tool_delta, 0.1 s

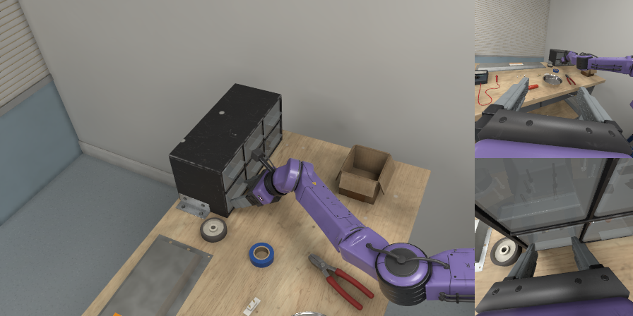R -58 886 804, -67 65 37, 48 0 88, 67. L 253 702 10, -47 7 88, 88 2 47, 94. Camera 1813, -6 68 73, 100 8 0

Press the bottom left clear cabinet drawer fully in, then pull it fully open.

R490500488500500500488 L500500500
